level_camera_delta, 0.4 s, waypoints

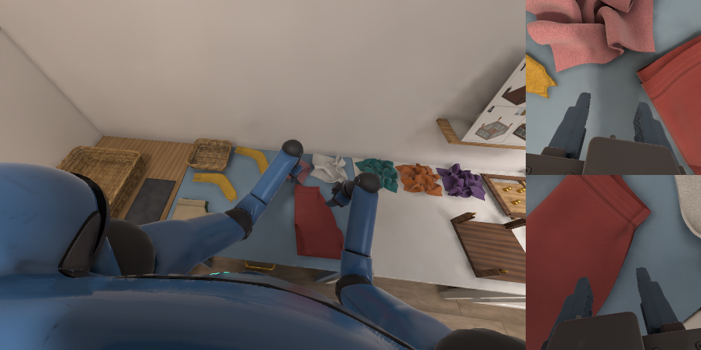R 298 734 368, -16 96 24, 61 -10 79, 50. L 120 730 486, 6 98 17, 68 8 -73, 50. Base. Camera 1617, 0 83 56, 100 0 0

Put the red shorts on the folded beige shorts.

R499502514503487496500 L509501491499527502500 B500500500
